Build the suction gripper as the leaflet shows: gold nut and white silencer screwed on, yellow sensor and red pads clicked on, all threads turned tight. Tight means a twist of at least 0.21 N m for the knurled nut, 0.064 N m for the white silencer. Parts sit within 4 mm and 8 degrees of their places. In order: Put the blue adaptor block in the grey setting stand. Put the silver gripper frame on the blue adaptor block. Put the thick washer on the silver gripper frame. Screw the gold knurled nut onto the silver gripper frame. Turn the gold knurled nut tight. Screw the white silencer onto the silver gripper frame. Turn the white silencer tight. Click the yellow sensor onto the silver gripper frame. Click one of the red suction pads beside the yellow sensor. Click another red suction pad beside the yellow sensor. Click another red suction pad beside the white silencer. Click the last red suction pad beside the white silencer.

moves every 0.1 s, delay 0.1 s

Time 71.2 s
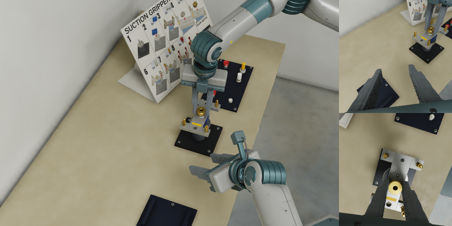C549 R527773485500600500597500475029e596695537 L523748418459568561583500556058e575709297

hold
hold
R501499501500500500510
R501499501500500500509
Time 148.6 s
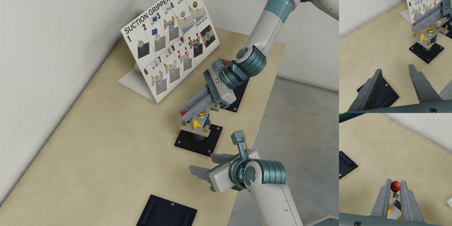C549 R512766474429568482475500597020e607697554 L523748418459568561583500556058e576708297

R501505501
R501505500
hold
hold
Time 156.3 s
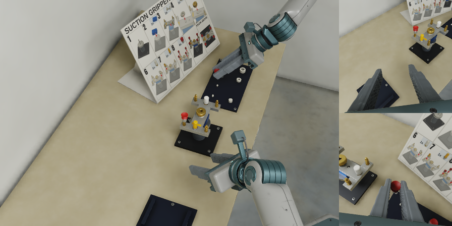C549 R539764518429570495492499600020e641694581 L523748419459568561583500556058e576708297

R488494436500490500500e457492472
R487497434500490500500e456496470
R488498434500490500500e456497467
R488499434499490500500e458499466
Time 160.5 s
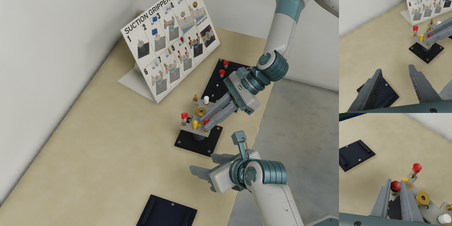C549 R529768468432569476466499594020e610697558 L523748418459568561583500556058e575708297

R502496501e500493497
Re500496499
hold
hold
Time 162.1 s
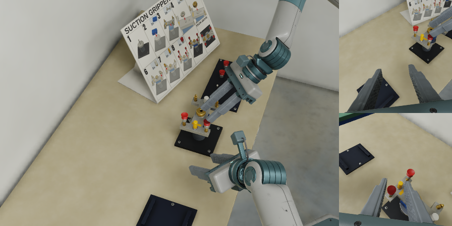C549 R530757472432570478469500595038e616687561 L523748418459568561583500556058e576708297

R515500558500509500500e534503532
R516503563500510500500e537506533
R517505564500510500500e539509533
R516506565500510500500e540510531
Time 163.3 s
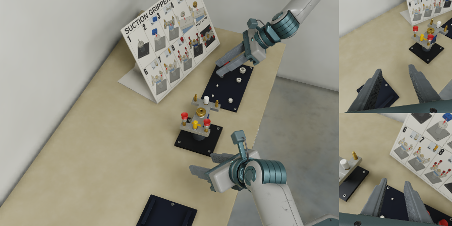C549 R544771536428570502504501600038e656703590 L523748419459568561583500556058e576708297

R514536551501510500500e524524511
R512536546500509500500e521523509
R510534535500507500500e512521505
R507531524e505517502
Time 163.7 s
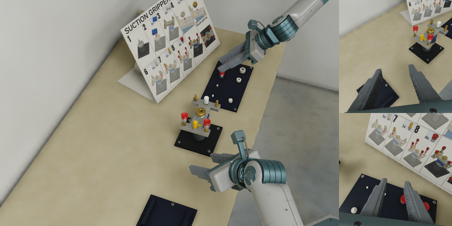C549 R549785554429570511516501599038e664712593 L523748419459568561583500556058e576708297

R504522512
R502514505
hold
R502502500500501500500
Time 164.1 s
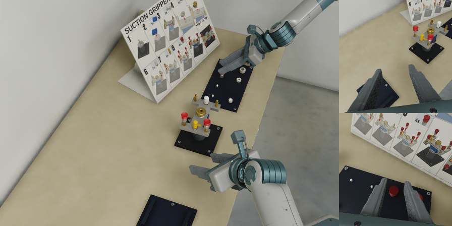C549 R550793559430570513518500598038e665715593 L523748419459568561583500556058e576709297

hold
hold
hold
hold
hold
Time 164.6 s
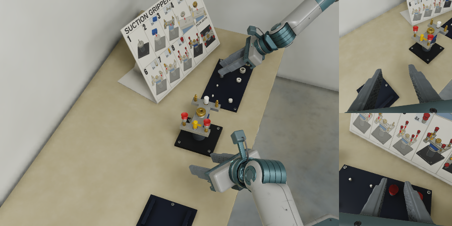C549 R550793559430570513519500598038e664716593 L523748419459568561583500556058e576709297

R500499499
hold
R500499499
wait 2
R501502499
R501506499
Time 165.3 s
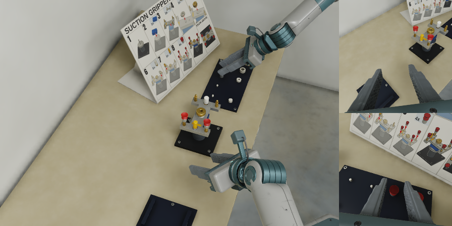C549 R550793558430570513519500598038e664716593 L523748419459568561583500556058e576709297

R501510499
R500513499501499501500
R500512499
R501509499
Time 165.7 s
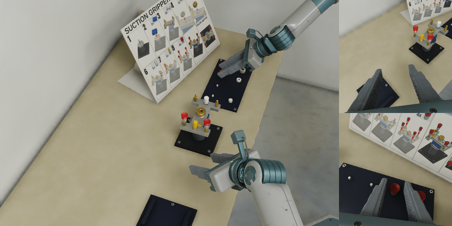C549 R549797558429570513518500598038e663719593 L523748419459568561583500556058e576709297

hold
R501501500
hold
R501499500500500500462
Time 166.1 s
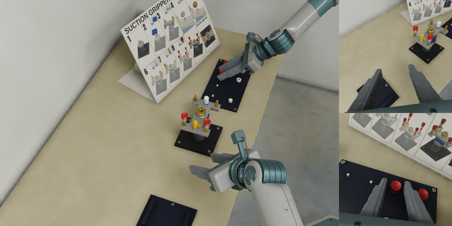C549 R549799558429569513518500598038e663720593 L523748419459568561583500556058e576709297

hold
hold
hold
R501498500
R501494500
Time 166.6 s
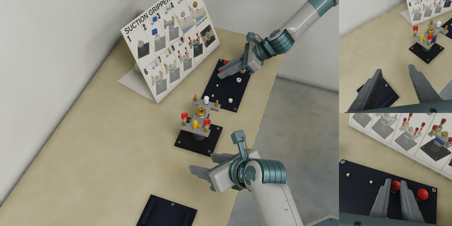C549 R549799558429569513518500598020e663720593 L523748419459568561583500556058e576709297

R501488500e500492500
R500478498e500485500
R499468496e501481500
R496462488500498500500e495479497
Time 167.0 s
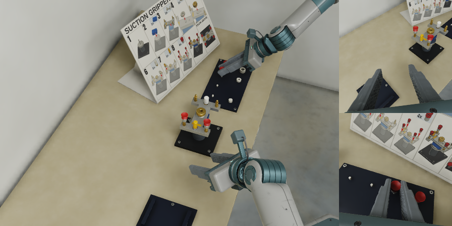C549 R549792557429569513518500598020e664715593 L523748419459568561583500556058e576708297

R491459480500497500500e490477496
R485461468500494500500e479477492
R481463459499493500500e472476489
R479466454500491500500e469476487
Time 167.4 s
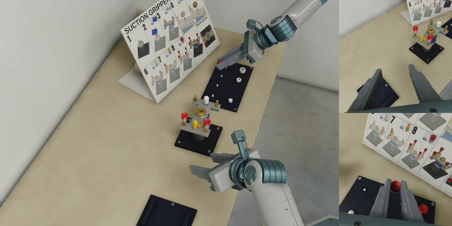C549 R544779548428569509512500599020e658707591 L523748419459568561583500556058e576708297

R478466452500491500500e466477484
R477467452500491500500e466477483
R477468451500491500500e465478481
R477473450499491500500e464481479
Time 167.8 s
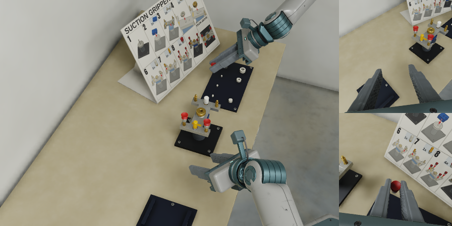C549 R536767530428570501501500600020e646698585 L523748419459568561583500556058e576708297

R476479448500491501500e463482477
R475486447500491501500
R476494447500491500500
R479500454499492500500
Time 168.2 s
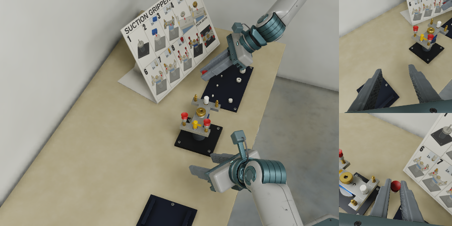C549 R527762511429570493490500599020e633693576 L523748419459568561583500556058e576708297

R483504463499494501500e471502480
R490506476500496501500e480503486
R495505487
R499503495
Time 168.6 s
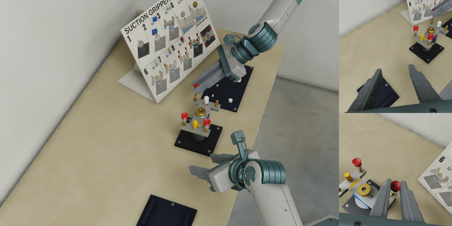C549 R522764501429569489484500599020e625694571 L523748418459568561583500556058e576708297

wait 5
R502499501
hold
R502499501
hold
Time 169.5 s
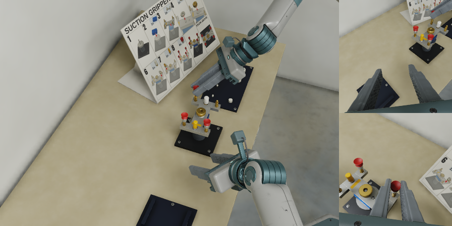C549 R522764501429569489484500599020e624694570 L523748418459568561583500556058e576708297

hold
R501500501
R501500502
R501501502
R502503501
R502505501
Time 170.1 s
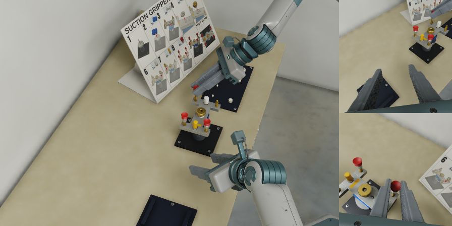C549 R522765501429569489484500599020e624695571 L523748418459568561583500556058e576708297

R501505500
R501505500
R501505500
R502505501
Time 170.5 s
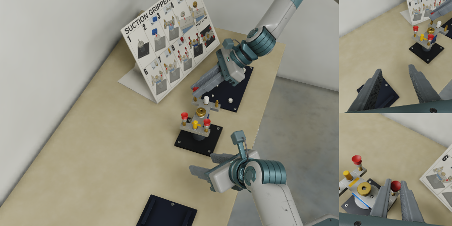C549 R522767501429569489484500599020e624697571 L523748418459568561583500556058e576708297

hold
hold
R502505501
R502508501
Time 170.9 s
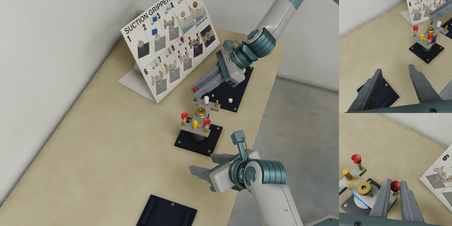C549 R522767501428569488484500599020e624698571 L523748418459568561583500556058e576708297

R502512501
R501515501
hold
R502513501
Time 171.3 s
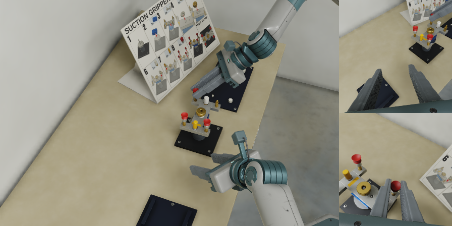C549 R522768501427567488484499599020e624699572 L523748418459568561583500556058e576708297

R502506501e497494496
R502498501e499491497
R502497501e499491497
R502496501
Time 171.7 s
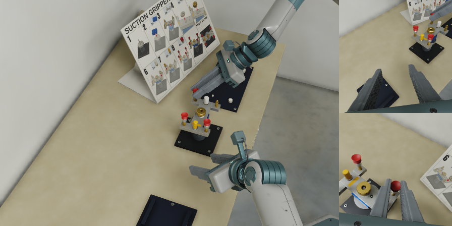C549 R522768501429569488484500599020e624697571 L523748419459568561583500556058e576708297

hold
hold
hold
R502497501500500500510
R502498501500500500511
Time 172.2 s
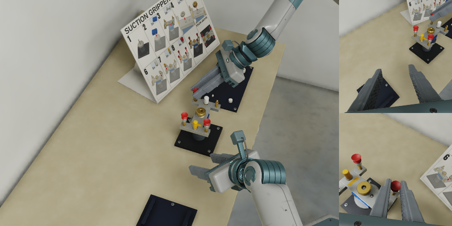C549 R522768501429570488484500599020e624697571 L523748418459568561583500556058e576708296

hold
hold
R501497500
R501491500
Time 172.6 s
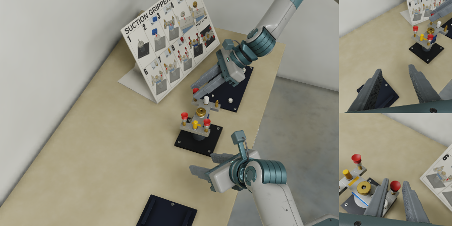C549 R522767501429570488484500599031e624696571 L523748419459568561583500556058e576708297

R501482500
R503475502500500501507
R505473508500501501500e510483502
R509477516500502500500
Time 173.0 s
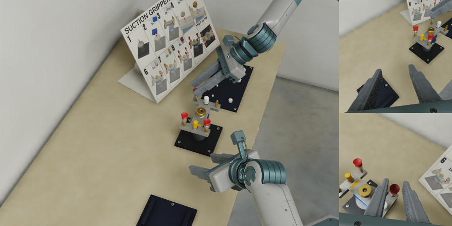C549 R522761501429569489484500599038e626692571 L523748418459568561583500556058e576708297

R514487528500505499500
R519498539500507499500
R523509548500508500500e531509523
R525515552499508500500e534513524
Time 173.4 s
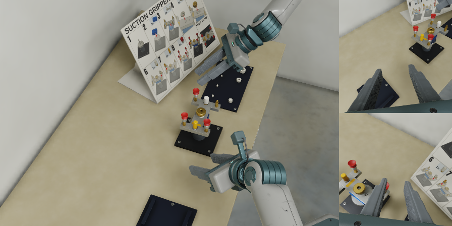C549 R527757512429570493490500600038e635691577 L523748418459568561583500556058e576708297

R526520554500509500500e534516523
R527524553500510499500e534519522
R526527553500510499500e533521520
R526527553500510499500e534521519
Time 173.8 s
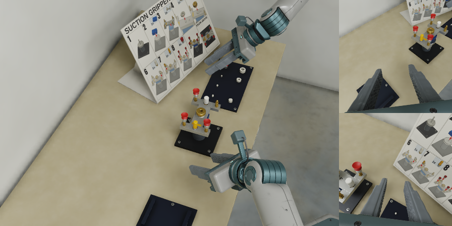C549 R536765531428570501501500600038e648698585 L523748419459568561583500556058e576708296

R526528553500510499500e535521518
R526528553500510499500e533521515
R526528553500510499500e533519513
R526528553500510499500e532518511
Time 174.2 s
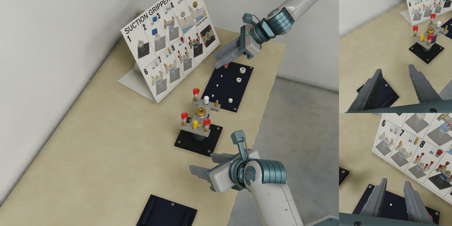C549 R544775550430571509513501599038e661705591 L523748419459568561583500556058e576708297

R524528550500509500500e529519509
R522529544500508500500e525518507
R517529533501506500500
R512526522501504500500
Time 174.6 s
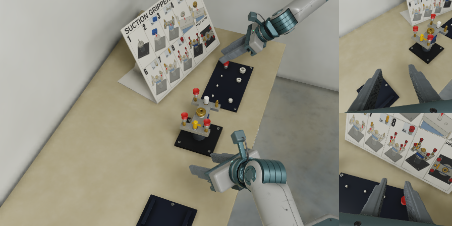C549 R552786567431571516524501597038e671712594 L523748419459568561583500556058e576708297

R506519511
R503513505500501500500
hold
hold
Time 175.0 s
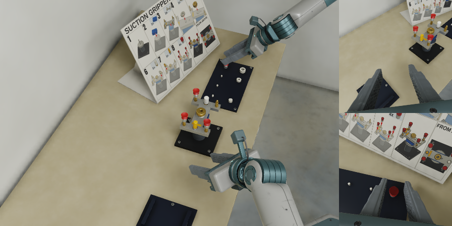C549 R554793572432571518526500596038e672715595 L523748419459568561583500556058e576708297

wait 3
R501499499
R500499498
hold
hold
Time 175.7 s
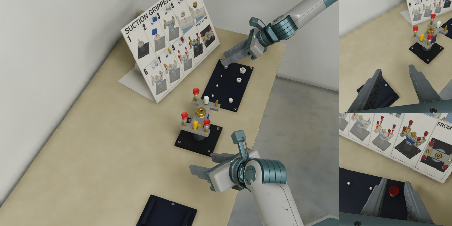C549 R554793571432571518526500596038e672715595 L523748419459568561583500556058e576708297

hold
R501502500
R501506500
R502511499
R502513499
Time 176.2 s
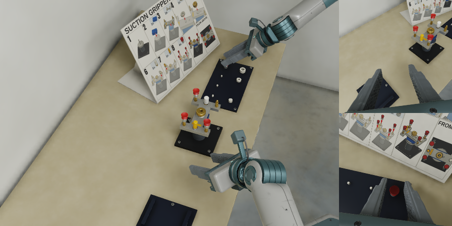C549 R554795571432571518526500596038e671716595 L523748419459568561583500556058e576708297

R501512499
R501508499
R501504499
hold
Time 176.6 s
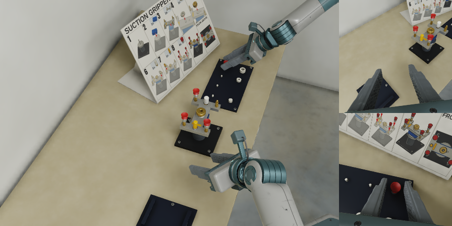C549 R554799571432571518526500596038e671718594 L523748419459568561583500556058e576708297

hold
R501499500500501500462
hold
R501499500500500500500
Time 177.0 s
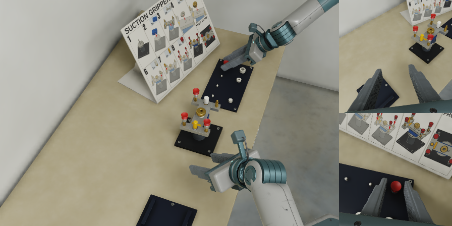C549 R554799571432571519527500596020e671718594 L523748419459568561583500556058e576708297

hold
hold
R501494500e497495499
R501488499e497490499
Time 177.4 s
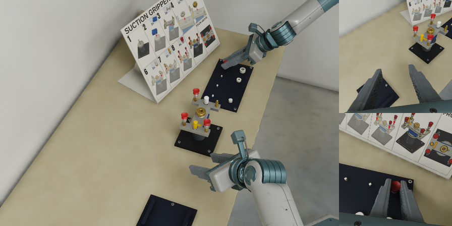C549 R554799571432571519527500596020e671718594 L523748419459568561583500556058e576708297

R500477497e501486500
R499468494500499500500
R498463486500498500500
R496462475500496500500
